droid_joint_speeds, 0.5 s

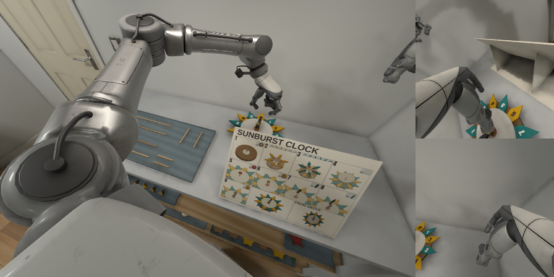R joints 100 53 -75 71 -97 71 -129, 758 -131 1265, 1 14 -99, 99 -10 0, 17, tips 16 28 122, 18 74 124, 7 47 80, -11 44 72. L joints 87 58 -81 93 124 -56 -47, 665 148 1078, 1 1 -100, 0 100 1, 28, tips 15 -20 122, 17 -81 124, 7 -47 80, -11 -43 71. Torso joints 780. Base. Head 35 48. Camera 121 46 1477, 54 38 -75, 57 -82 0

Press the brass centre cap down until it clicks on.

[0.00, 0.00, 0.00, 0.01, 0.00, 0.00, 0.00, 0.84, 0.000, 0.000, 0.000, 0.000, 0.000, 0.000, 0.000, 0.000, 0.000, 0.000, 0.000, 0.000, 0.00, 0.04, -0.01, 0.11, -0.03, 0.04, 0.06, 0.74, 0.000, -0.002, 0.000, 0.000, 0.000, 0.000, 0.000, 0.000, 0.000, 0.000, 0.000, 0.000, 0.000, 0.000, 0.000, 0.000, 0.00, 0.00]
